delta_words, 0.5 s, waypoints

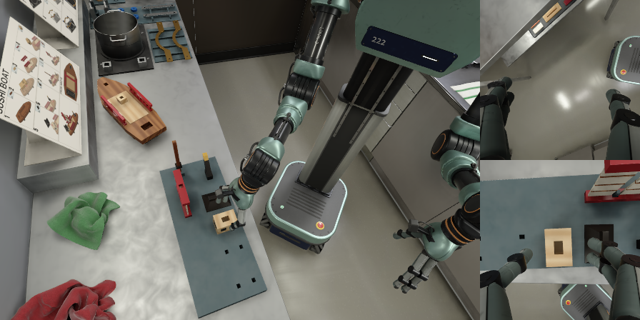R 25 813 354, -32 94 -12, -36 0 93, 77, tips 0 -48 145, 12 46 147, -12 46 146. L 465 716 200, -30 94 -12, 34 23 91, 126, tips 0 75 145, 12 -74 147, -12 -74 147. Base. Camera 926, 6 83 56, 100 -8 0

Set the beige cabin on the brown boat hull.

R left 1 down 6 near 4 tipaway 0 open 1t500500500i500500500m500500500 L up 1 away 1 tipaway 0 B500500500
